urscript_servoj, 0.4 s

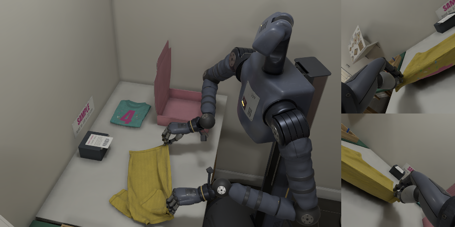R joints 12 48 -69 128 -41 -79 90, 418 -177 83, 50 -7 -86, 85 -12 51, 0, tips 14 42 124, 22 53 126, 2 50 125, -13 47 122, -28 49 109. L joints -15 26 -19 123 -17 -37 38, 467 178 84, 51 -7 -86, -85 11 -51, 0, tips 16 -43 124, 23 -53 127, 6 -50 126, -13 -47 121, -27 -49 109. Torso joints 728. Base. Camera 639 1026 1264, -15 -76 -63, -98 19 0
servoj([0.2055, 0.8293, -1.2008, 2.2260, -0.7145, -1.3815, 1.5727]) # right
rq_move(255) # right
set_thumb([0.014, 0.042, 0.124]) # right
set_index([0.022, 0.053, 0.126]) # right
set_middle([0.002, 0.050, 0.125]) # right
set_ring([-0.013, 0.047, 0.122]) # right
set_little([-0.028, 0.049, 0.109]) # right
servoj([-0.2700, 0.4612, -0.3397, 2.1403, -0.2948, -0.6455, 0.6692]) # left
rq_move(255) # left
set_thumb([0.016, -0.043, 0.124]) # left
set_index([0.023, -0.053, 0.127]) # left
set_middle([0.006, -0.050, 0.126]) # left
set_ring([-0.013, -0.047, 0.121]) # left
set_little([-0.027, -0.049, 0.109]) # left
set_torso([0.728])
set_base([0.000, 0.000, 0.0000])

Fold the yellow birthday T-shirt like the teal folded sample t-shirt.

servoj([0.1015, 0.8095, -1.2868, 2.1809, -0.8986, -1.4113, 1.6705]) # right
set_thumb([0.021, 0.083, 0.100]) # right
set_index([0.018, 0.027, 0.113]) # right
set_middle([0.005, 0.039, 0.119]) # right
set_ring([-0.013, 0.048, 0.121]) # right
servoj([-0.4689, 0.4023, -0.2677, 2.1240, -0.4368, -0.4561, 0.7129]) # left
set_thumb([0.021, -0.083, 0.100]) # left
set_index([0.018, -0.026, 0.114]) # left
set_middle([0.005, -0.037, 0.119]) # left
set_ring([-0.013, -0.048, 0.122]) # left
